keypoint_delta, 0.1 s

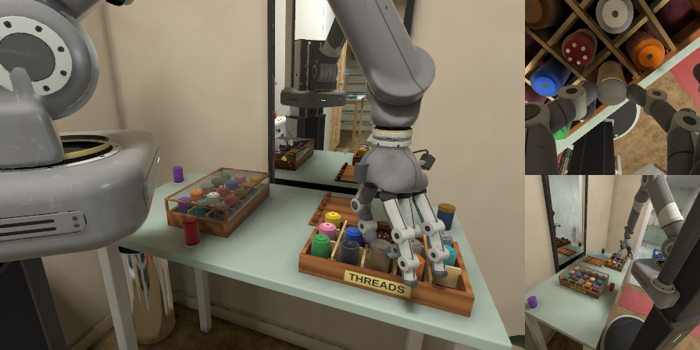R 213 287 466, 2 100 -4, 35 -4 -94, 30, tips 0 -29 175, 30 94 176, 0 25 178, -30 95 176. Base. Camera 375, 0 32 95, 100 1 0

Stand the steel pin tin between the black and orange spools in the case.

R500512499506500488496501515t500506498i500501500m500491497 B500500500
